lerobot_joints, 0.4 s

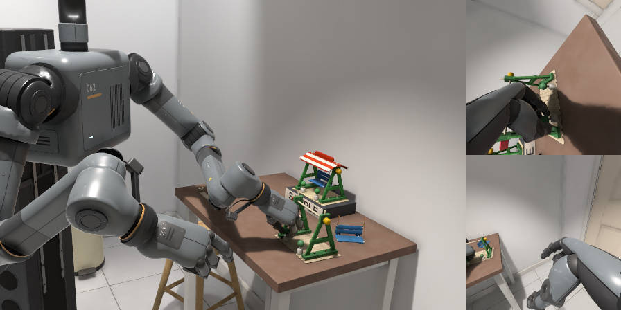R joints -7 23 23 132 61 -85 25, 469 -300 192, 5 64 -77, 100 -8 0, 50, tips 17 1 124, 28 92 125, 6 44 75, -13 40 67. L joints 32 37 -63 101 -6 -86 44, 569 165 38, 12 61 -79, -98 21 1, 10, tips 16 -31 124, 25 -58 125, 6 -57 125, -14 -43 58. Torso joints 656. Base. Camera 666 -935 579, -22 93 -29, 97 24 5
{"right_j1.pos": -7.3, "right_j2.pos": 22.6, "right_j3.pos": 22.6, "right_j4.pos": 131.7, "right_j5.pos": 61.1, "right_j6.pos": -84.7, "right_j7.pos": 25.2, "right_grip.pos": 52, "right_thumb_x.pos": 16.9, "right_thumb_y.pos": 1.4, "right_thumb_z.pos": 123.8, "right_index_x.pos": 27.7, "right_index_y.pos": 91.9, "right_index_z.pos": 125.2, "right_middle_x.pos": 5.6, "right_middle_y.pos": 43.7, "right_middle_z.pos": 74.9, "right_ring_x.pos": -13.1, "right_ring_y.pos": 40.2, "right_ring_z.pos": 66.7, "left_j1.pos": 32.0, "left_j2.pos": 37.4, "left_j3.pos": -63.4, "left_j4.pos": 101.0, "left_j5.pos": -5.7, "left_j6.pos": -85.8, "left_j7.pos": 44.2, "left_grip.pos": 11, "left_thumb_x.pos": 16.4, "left_thumb_y.pos": -30.8, "left_thumb_z.pos": 124.0, "left_index_x.pos": 24.5, "left_index_y.pos": -58.4, "left_index_z.pos": 124.9, "left_middle_x.pos": 5.6, "left_middle_y.pos": -57.0, "left_middle_z.pos": 124.5, "left_ring_x.pos": -13.5, "left_ring_y.pos": -42.6, "left_ring_z.pos": 57.6, "t1.pos": 656.5, "forward.pos": 0.0, "left.pos": 0.0, "turn_left.pos": 0.0}

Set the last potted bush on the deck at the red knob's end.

{"right_j1.pos": -7.3, "right_j2.pos": 22.6, "right_j3.pos": 22.6, "right_j4.pos": 131.7, "right_j5.pos": 61.1, "right_j6.pos": -84.7, "right_j7.pos": 25.2, "right_grip.pos": 52, "right_thumb_x.pos": 17.1, "right_thumb_y.pos": 1.4, "right_thumb_z.pos": 123.0, "right_index_x.pos": 27.6, "right_index_y.pos": 92.4, "right_index_z.pos": 125.6, "right_middle_x.pos": 5.6, "right_middle_y.pos": 43.7, "right_middle_z.pos": 75.0, "right_ring_x.pos": -13.2, "right_ring_y.pos": 40.2, "right_ring_z.pos": 66.8, "left_j1.pos": 32.0, "left_j2.pos": 37.4, "left_j3.pos": -63.4, "left_j4.pos": 100.9, "left_j5.pos": -5.7, "left_j6.pos": -85.8, "left_j7.pos": 44.3, "left_grip.pos": 18, "left_thumb_x.pos": 16.3, "left_thumb_y.pos": -28.1, "left_thumb_z.pos": 124.1, "left_index_x.pos": 24.6, "left_index_y.pos": -62.3, "left_index_z.pos": 125.0, "left_middle_x.pos": 5.6, "left_middle_y.pos": -61.1, "left_middle_z.pos": 124.5, "left_ring_x.pos": -13.4, "left_ring_y.pos": -42.6, "left_ring_z.pos": 57.5, "t1.pos": 656.5, "forward.pos": 0.0, "left.pos": 0.0, "turn_left.pos": 0.0}
